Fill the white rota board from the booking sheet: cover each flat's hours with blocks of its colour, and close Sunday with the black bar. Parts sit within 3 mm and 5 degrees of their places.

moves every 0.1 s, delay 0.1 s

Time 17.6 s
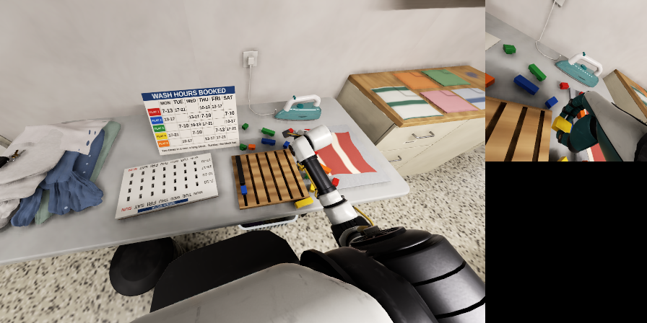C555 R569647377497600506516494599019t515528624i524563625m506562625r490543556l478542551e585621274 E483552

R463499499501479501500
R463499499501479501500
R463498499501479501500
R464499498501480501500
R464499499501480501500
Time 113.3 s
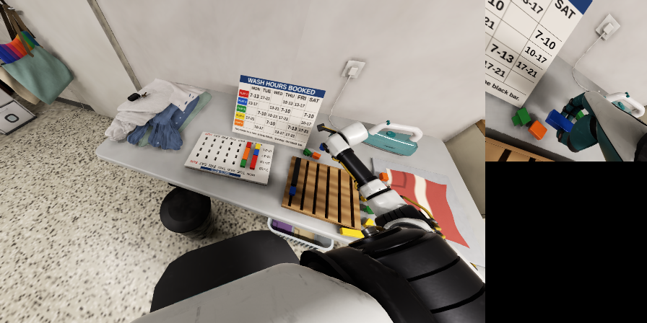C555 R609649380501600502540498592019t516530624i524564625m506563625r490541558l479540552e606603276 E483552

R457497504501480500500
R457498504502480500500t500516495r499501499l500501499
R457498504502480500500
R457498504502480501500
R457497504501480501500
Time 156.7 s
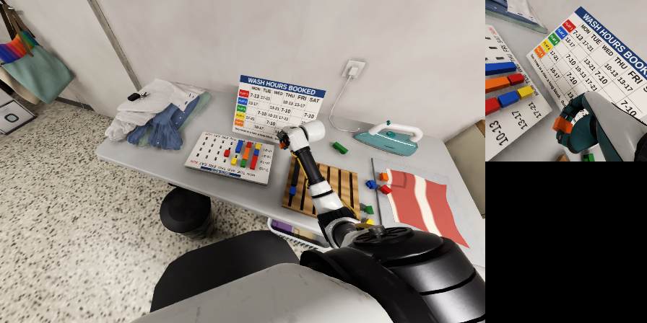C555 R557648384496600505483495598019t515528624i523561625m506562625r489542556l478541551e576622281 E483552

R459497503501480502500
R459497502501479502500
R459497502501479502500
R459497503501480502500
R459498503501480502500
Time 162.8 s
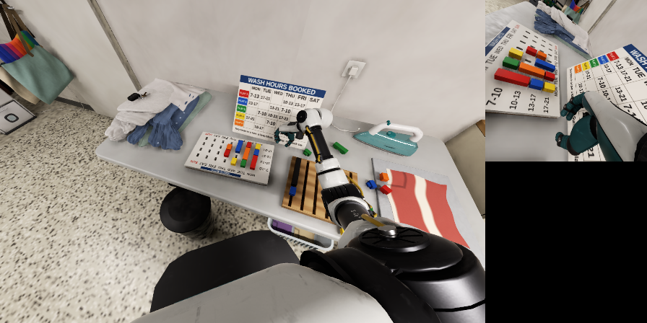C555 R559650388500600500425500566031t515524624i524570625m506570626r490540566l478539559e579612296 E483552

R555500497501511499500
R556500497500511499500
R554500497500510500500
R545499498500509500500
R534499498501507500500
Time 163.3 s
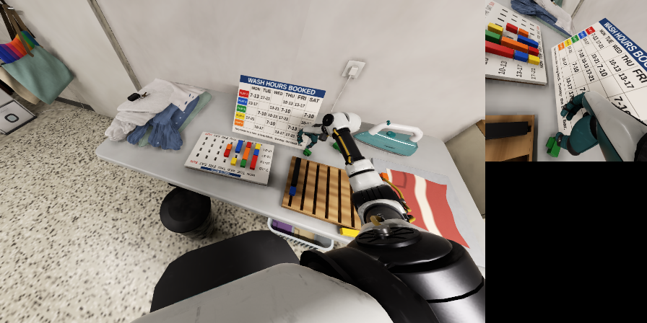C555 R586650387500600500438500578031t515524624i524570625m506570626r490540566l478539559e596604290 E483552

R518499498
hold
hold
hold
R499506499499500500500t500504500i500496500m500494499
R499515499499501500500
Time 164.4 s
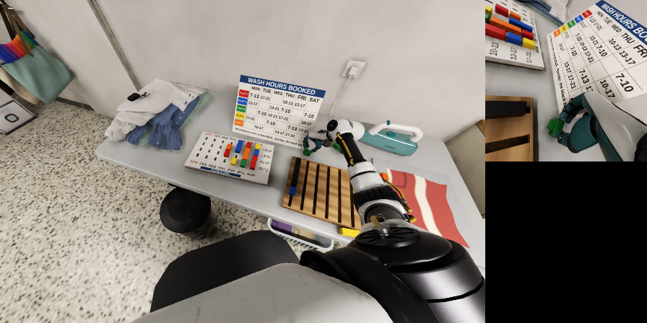C555 R593659387500600500442500582020t515529624i524564625m506563625r490540566l478539559e596604290 E483552

Rt500503500i500496500m500496500
Rt500503500i500496500
Rt500503500i500496500
Rt500503500
Rt499503500
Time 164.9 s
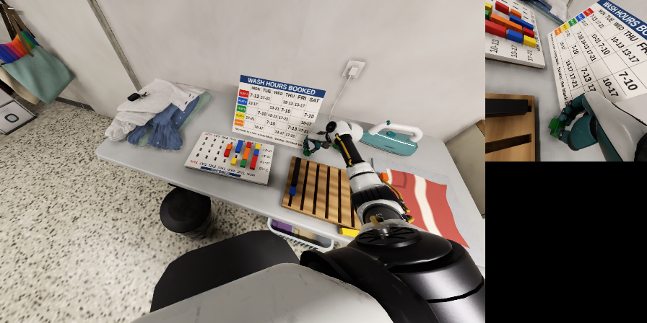C555 R593661387500600500442500581009t516533624i524558625m506557625r490540566l478539559e596605290 E483552

R500499499t500503499i499498499m500498499
R500500499t501509497i499495498m500495498r500500498l501500498
R499501499t501514495i498492497m499492497r500500497
Rl501501497
R499501499r500500497
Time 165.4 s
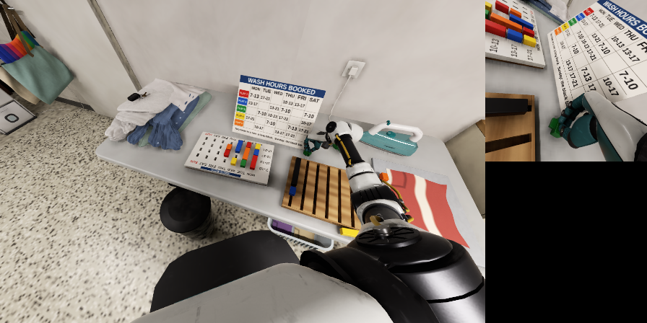C555 R593661387500600500442500582000t516542622i523552624m506552623r490540564l479539558e595605290 E483552

Ri500497499m500498499r500500497l501500498
R499498499t500494503i501505502m501506502r500500503l500499503
Rt500496502i501504502m501504502
Rt501502499i500501500m500501500r500501501l500500501
Rt501508497i499497499m500496498r500500497l501500497
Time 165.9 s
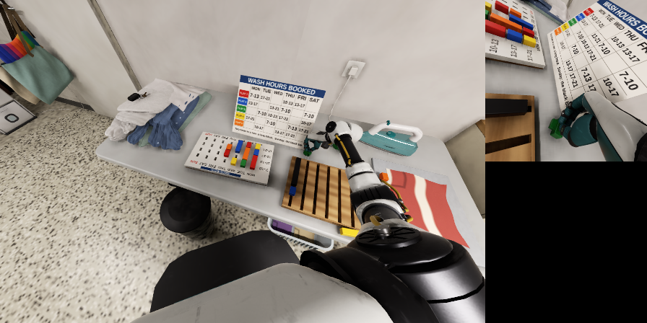C555 R593661387500600500442500582000t515541623i523553624m506554624r490540565l479539558e595605291 E483552

Rr500500497l501500497
Rr500500497l501501498
R500499498t500494502i501504501m500504502r500501503l500500502
R501499495l500499503
R502499492t500495502
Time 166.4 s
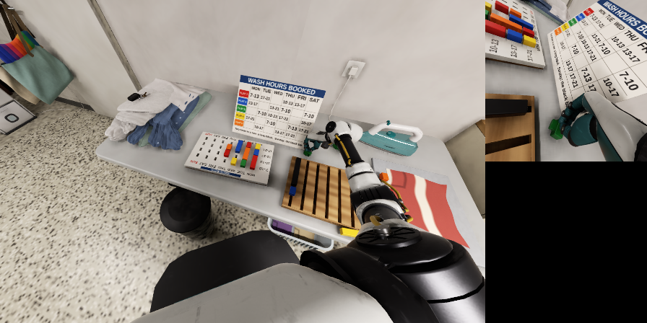C555 R593661387500600500442500582000t515543622i523553624m506553623r490540562l479540556e595605291 E483552

R502499487t500497502m500502501r500500502l500500502
R503500483t499497501i501502501r500499501
R504500483
R503500486t499496501
R502500491t500497501
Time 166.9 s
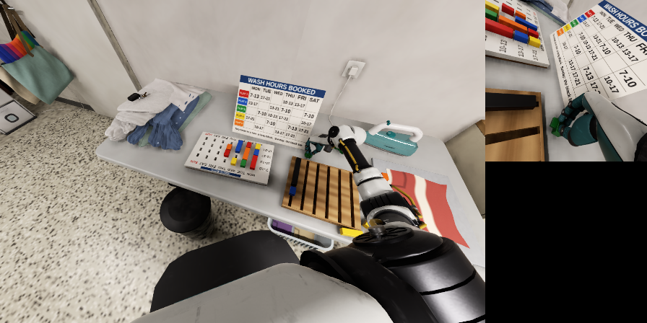C555 R594661382500600500442500582003t515538624i524557625m506556625r490540566l479539559e601604285 E483552

Ri500499500
hold
Rt500501500
hold
R500494498t500491499i500510500m500511499
R500483498499499500500t500480500i501523500m500522500
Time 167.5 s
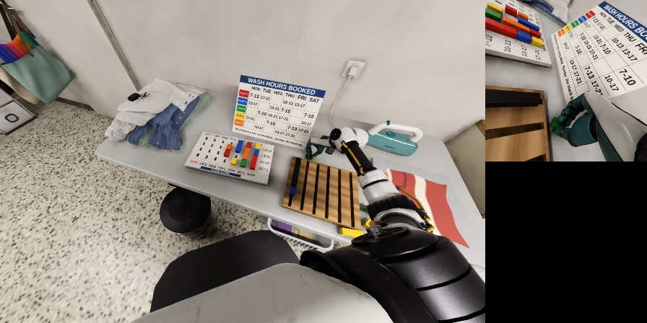C555 R595661380500600500442500582005t515536625i524556626m506556625r490540566l479539559e603603283 E483552

R502472495498500502500i499520500m500518500
R507469489495501507500t500488500m500511501
R512473482492502512500i499503500m500503500
R515480479490503515500
R516487477489503516500i500499500
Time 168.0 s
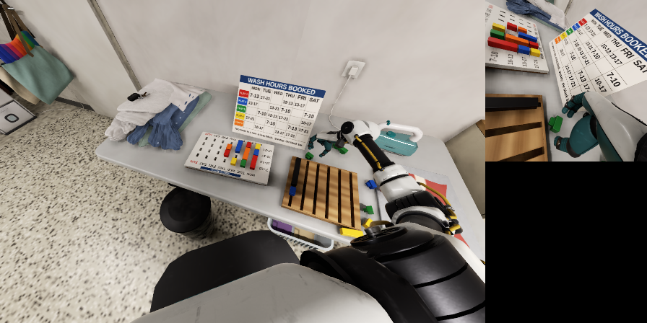C555 R597651376492599494443500582046t515517625i523578626m506577626r490540566l479539559e611593281 E483552

R517492476489503517500
R516495477489503517500
R516497477490503517500
R514498478491502516500
R511498481492502513500
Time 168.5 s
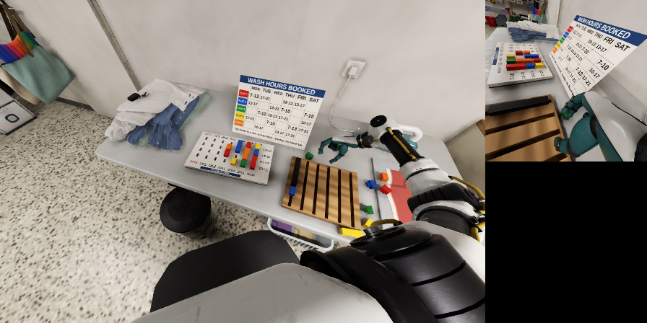C555 R604647365464591477447500585046t515516625i523577626m506577625r490540566l479539559e616585281 E483552

R506498487494501509500
R502498493
hold
hold
hold
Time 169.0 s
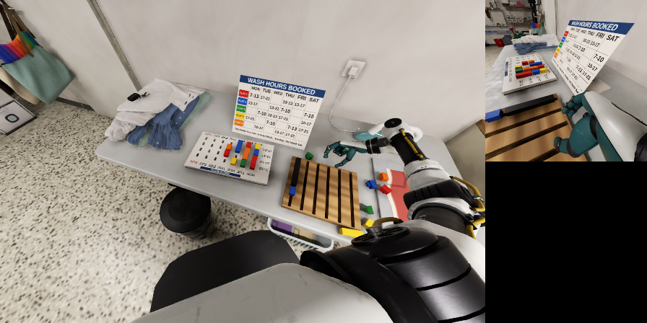C555 R608647360452583471449500586046t515516625i523577626m506577625r490540566l479539559e615585283 E483552

hold
R499498498
hold
hold
R499498498
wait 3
B506496507
B518488519
B528482529
B529481531
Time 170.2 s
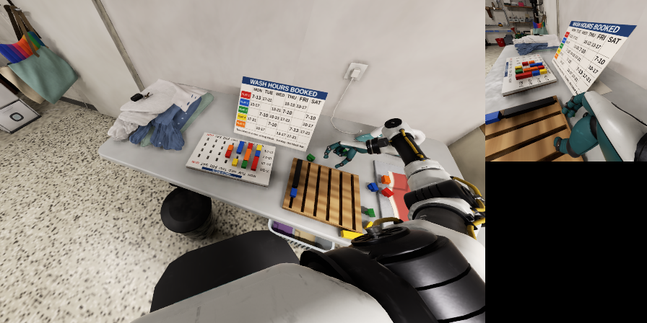C554 R608646360452583471449500586046t515516625i523577626m506577625r490540566l479539559e615585288 E483552

B523485525
B512492512
hold
hold
R499496494501501500500
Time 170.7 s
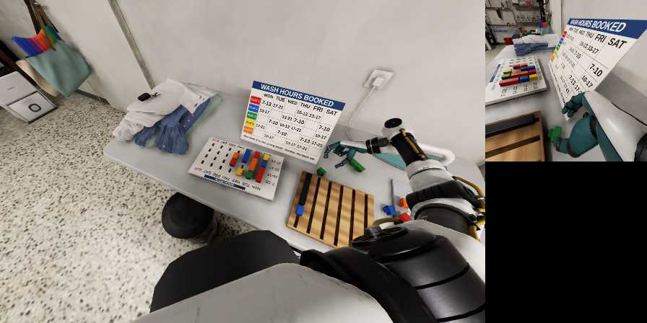C555 R607648358452583470448501586046t515516625i523577626m506577625r490540566l479539559e615584280 E483552

hold
hold
R499499502
hold
hold
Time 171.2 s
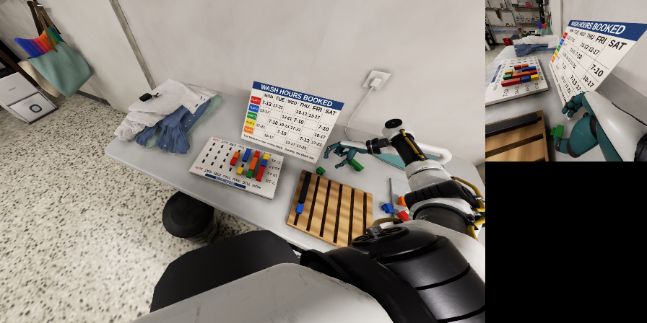C555 R608647359452583471449500586046t515516625i523577626m506577625r490540566l479539559e615585283 E483552

hold
hold
R496494500501499498500
R492491502502498496500
R485491504504497492500
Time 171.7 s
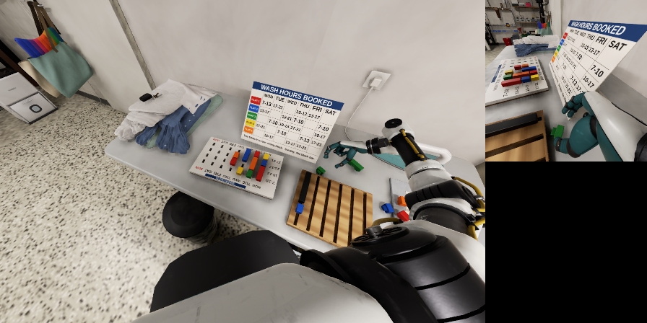C555 R608647360452583472449500586046t515516625i523577626m506577625r490540566l479539559e615585283 E483552

R480494506506496488500
R475497508508495486500
R475499509508495485500
R474501509509495486500
R475503509509495486500
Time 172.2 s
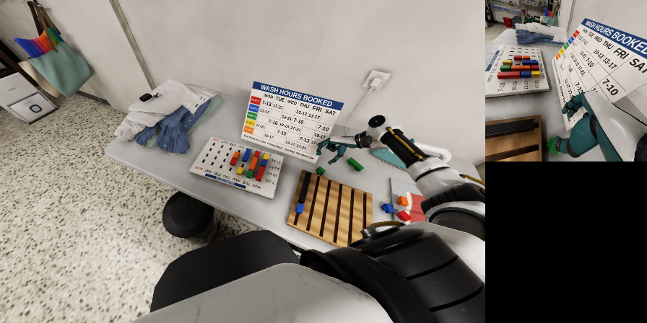C555 R599646363471593478443502582046t515516625i523577626m506577625r490540566l479539559e619581279 E483552

R476505508509495487500
R478506507508495488500
R483508505506496491500
R488509504504498494500
R494506502503499497500
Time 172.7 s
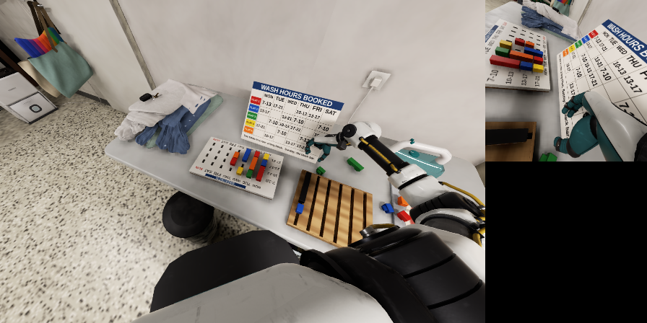C555 R589649368493599489437504577046t515516625i523577626m506577625r490540566l479539559e616589277 E483552

R497502500
hold
hold
hold
B500500495
B500500482
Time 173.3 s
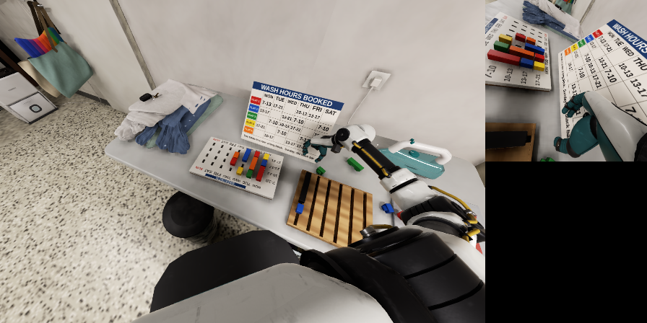C555 R588651369495600492436503577046t515516625i523577626m506577625r490540566l479539559e615592276 E483552

B500500468
B500500464
B500500474
hold
hold
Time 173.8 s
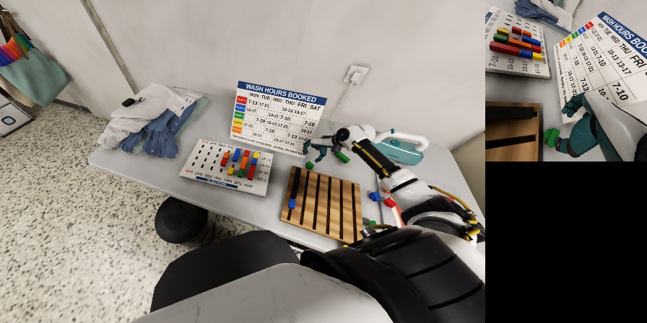C555 R588651369495600492436503577046t515516625i523577626m506577625r490540566l479539559e615592276 E483552

hold
hold
hold
hold
R501502498502501499500
R503508496504501497500
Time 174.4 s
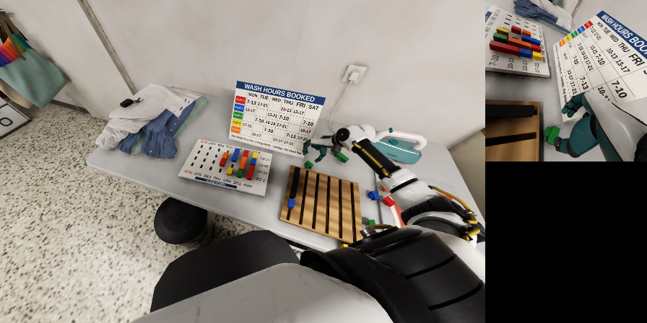C555 R588651369495600492436503577046t515516625i523577626m506577625r490540566l479539559e615592276 E483552

R505516495506501496500
R505521495506501497500
R502522496504501498500
R501520498
R499516499
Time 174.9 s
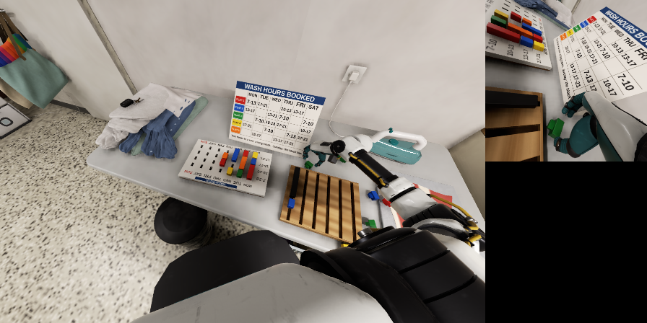C555 R590659367500600499438500578046t515516625i523577626m506577625r490540566l479539559e615594272 E483552

R499512500
R499506500
hold
hold
hold
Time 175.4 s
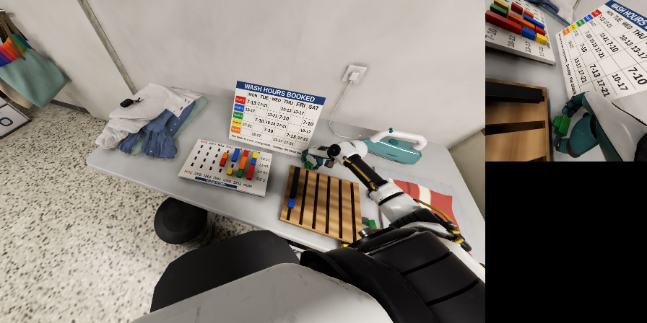C555 R590665367500600500438500578046t515516625i523577626m506577625r490540566l479539559e611600272 E483552

R499498499
Rt500506500i500495500m500495500
hold
Ri500494500m500495500
Rt500505500i500494500m500495500
Rt500505500i500494500m500495500
Rt500500499i500499500m500495500
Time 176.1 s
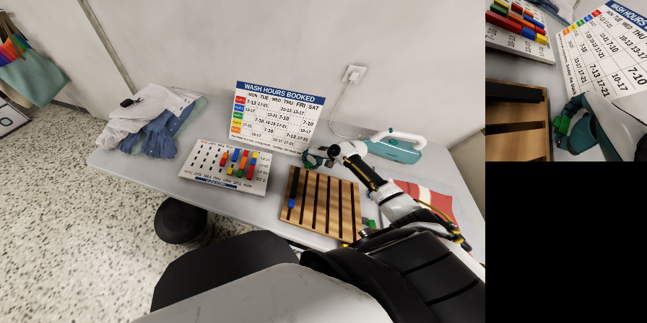C555 R590665367500600500438500578035t515521625i523571626m506572625r490540566l479539559e611599272 E483552

Rt501505499i500497499m500498499
Rt501513497i500494498m500496498r500500498l500500498
Rt502520496i499491498m500494498r500500497
Rm500493498l501500497
Ri499491498r500500497
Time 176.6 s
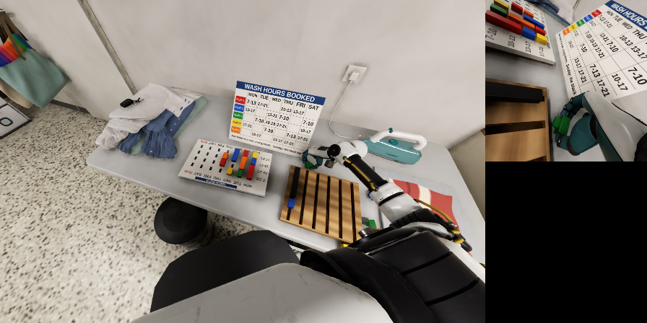C555 R590665367500600500438500578031t515523624i524569625m506570625r490540564l479539558e611599272 E483552

Ri499490498m499491497r500500497l501501498
Rr500500497l501501498
Rr500500497l500500498
Rm500492497r500500497l500500498
hold
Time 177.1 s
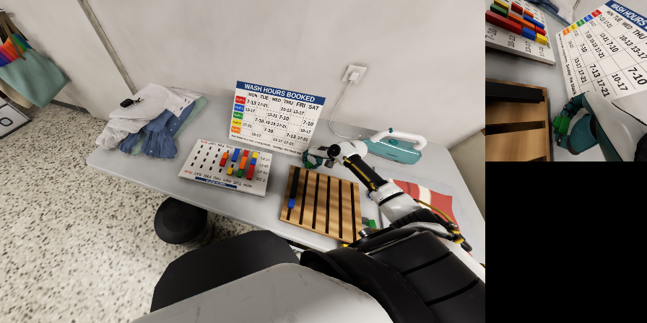C555 R590665367500600500438500578031t515523625i524569626m506569625r490540560l479540554e611599272 E483552

Ri499490497r500501498l500501498
hold
R500498500
Rr499501499l500501499
hold
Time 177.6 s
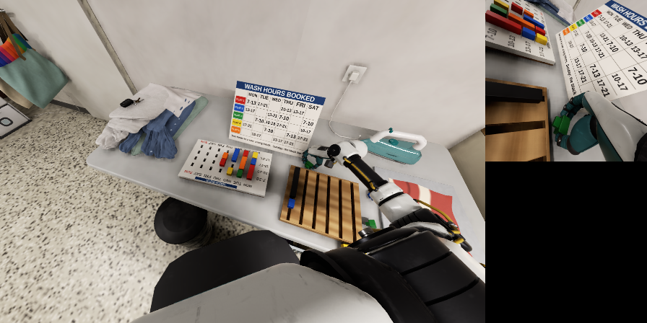C555 R590665367500600500438500578031t515523625i524569625m506569625r491541557l479541552e611599272 E483552

hold
R499485499r500501499
R499473500500502500500
R498469500501506500500
R495476500500510500500
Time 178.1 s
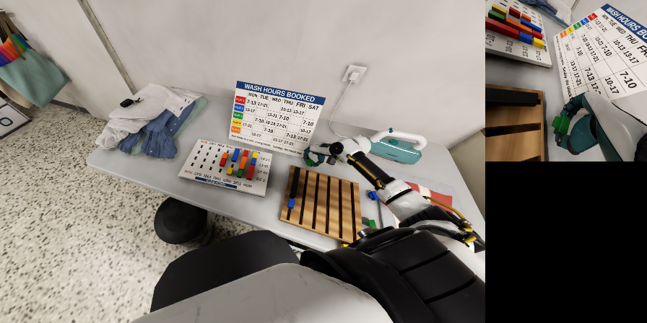C555 R591659368500600500439500579031t515523625i524569625m506569625r490542556l478542551e614595272 E483552

R493483500500513500500
R492487500500515500500
R492490500500517500500
R491492501500518500500
R490494501500520500500
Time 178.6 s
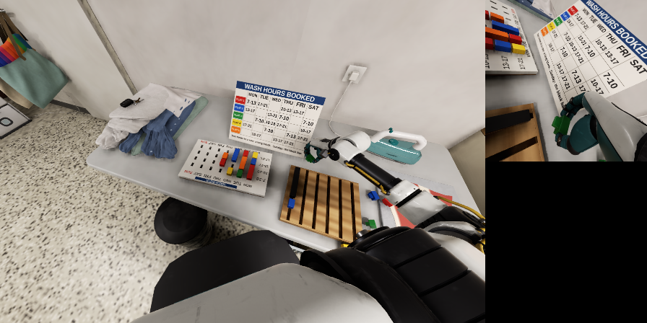C555 R588652368500600500460500592031t515523625i524569625m506569625r490542556l478542551e618590270 E483552

R490495501500520500500
R490495501500521500500
R490496501500521500500
R490497501500521500500
R490497502500520500500
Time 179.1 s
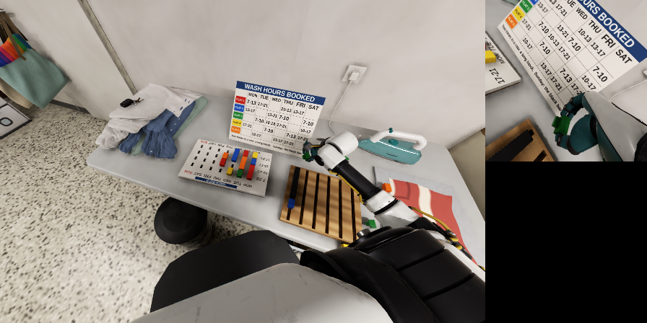C555 R583651369499600500495500600031t515523625i524569625m506569625r490542556l478542551e611602267 E483552

R490498502500520500500
R491499501500521499500
R491499501500521499500
R490499501500520500500
R490499501500520500500
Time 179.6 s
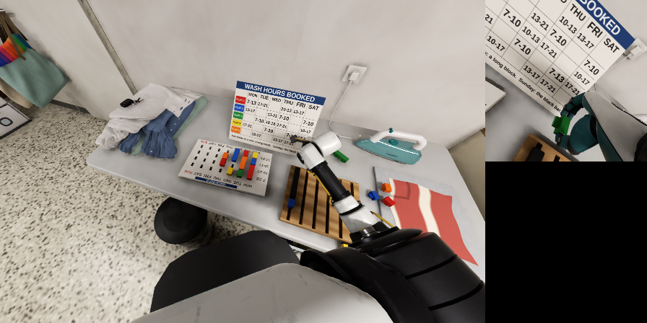C555 R579650370499600500530500595031t515523625i524569625m506569625r490542556l478542551e595617269 E483552

R490499501500521499500
R490499501500521499500
R490499501500520500500
R491499501500520500500
R491499501500521500500
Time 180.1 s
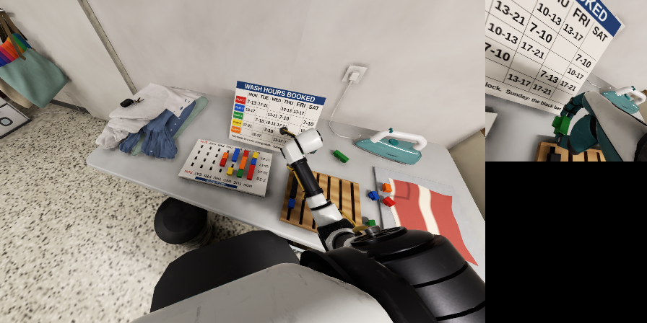C555 R575651370499600501561500579031t515523625i524569625m506569625r490542556l478542551e576625274 E483552

R491499501500521500500
R490499501500521499500
R490499501500520499500
R490499501499521500500
R491499500500521500500
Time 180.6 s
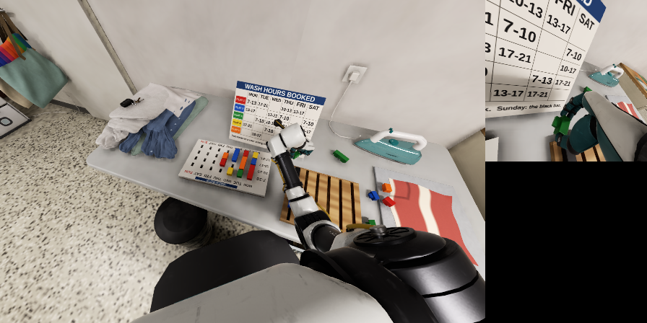C555 R571651371500600501585500553031t515523625i524569625m506569625r490542556l478542551e560627280 E483552

R491499500500521500500
R491499500500520500500
R491498501500520500500
R491499501500520500500
R491499501500520499500
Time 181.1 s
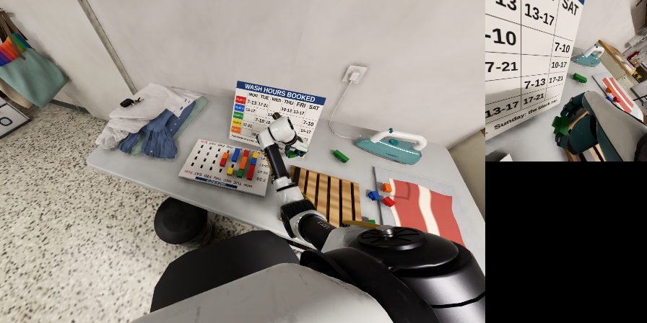C555 R566651372500600501598500520031t515523625i524569625m506569625r490542556l478542551e550624288 E483552

R492498500500517499500
R494498500500513500500
R497498500500507500500
hold
R499498499
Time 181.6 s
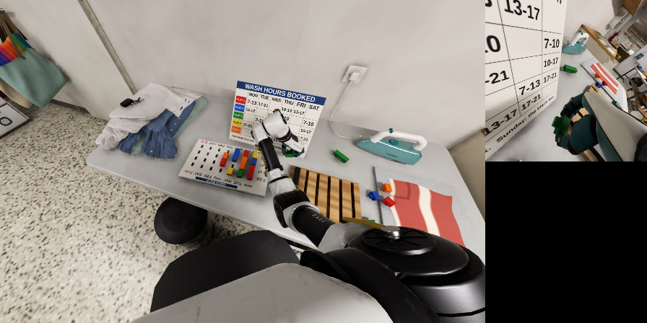C555 R564651373500600501600500498031t515523625i524569625m506569625r490542556l478542551e545620294 E483552

hold
hold
B499501495
B495503483
B489505465
B484507450
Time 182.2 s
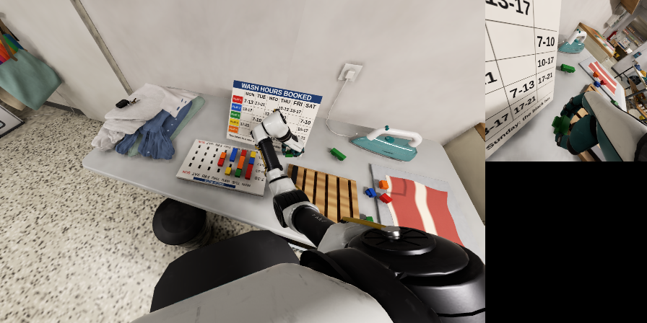C555 R564652372501600501600499498031t515523625i524569625m506569625r490542556l478542551e544620294 E483552

B480509440
B480510437
B481510438
B484508448
B488506464
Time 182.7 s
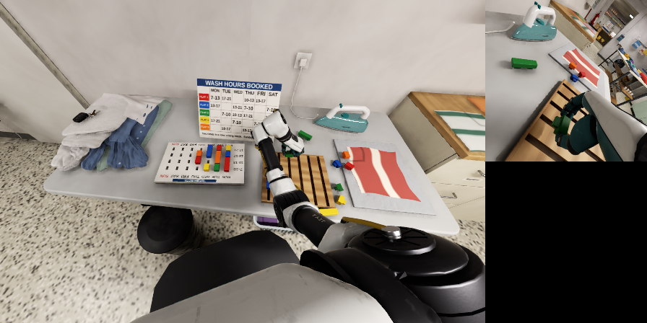C555 R563651373500600501600500498031t515523625i524569625m506569625r490542556l478542551e543621296 E483552

B494503482
R500499500500501500500
R499500501
hold
hold
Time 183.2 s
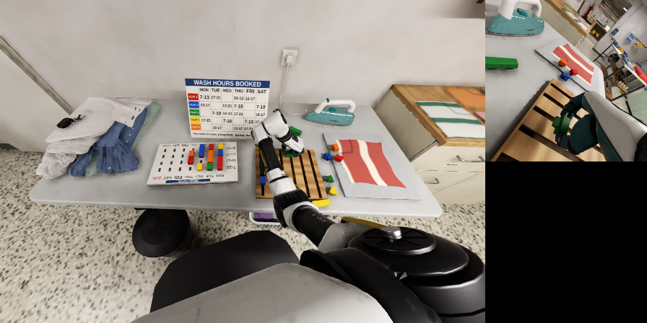C555 R564652372500600501600500497031t515523625i524569625m506569625r490542556l478542551e545620294 E483552

hold
hold
hold
hold
R499499499
R499501499
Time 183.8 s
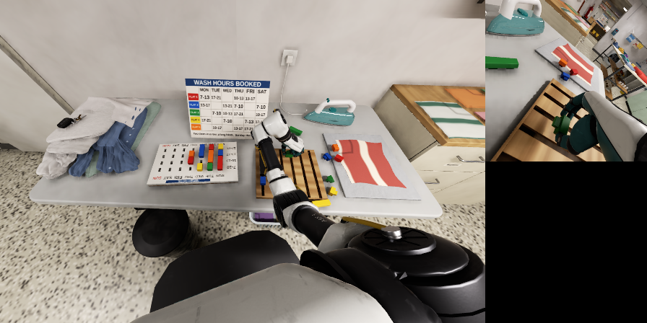C555 R564652372500600501600500497031t515523625i524569625m506569625r490542556l478542551e544620294 E483552

R500503499
R500504499500500501500
R500504499
R500505499
R499505499
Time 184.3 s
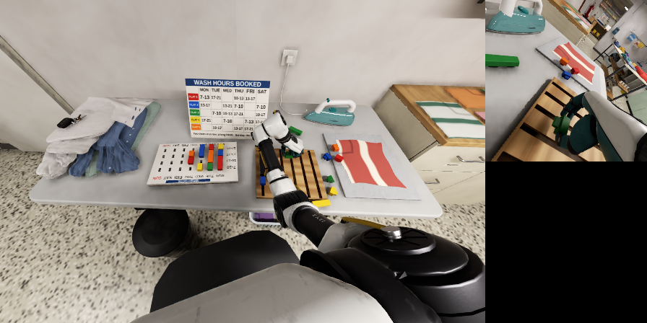C555 R564654373499600501600501497031t515523625i524569625m506569625r490542556l478542551e545621294 E483552

R499504499
R499504499
R500504499
R499504499
R499504499
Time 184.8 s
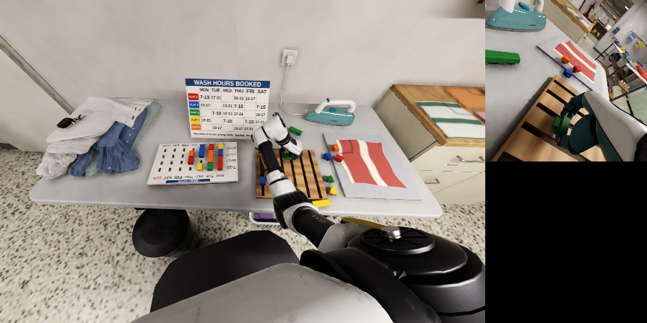C555 R564657373499600501600501497031t515523625i524569625m506569625r490542556l478542551e545621293 E483552

R499505499
R500505499
R500503499
R500501499
R499500499
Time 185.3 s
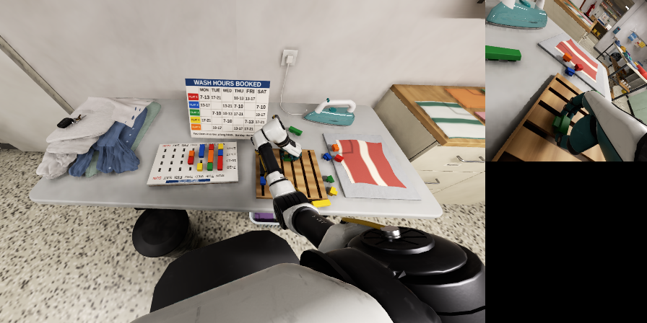C555 R564660373499600501600501497031t515523625i524569625m506569625r490542556l478542551e544621293 E483552

R499500499t501518495m500493498r500501499
hold
hold
R500499499500500501500t501510498i499495499m500496499
Rt500501500i500499500m500499500
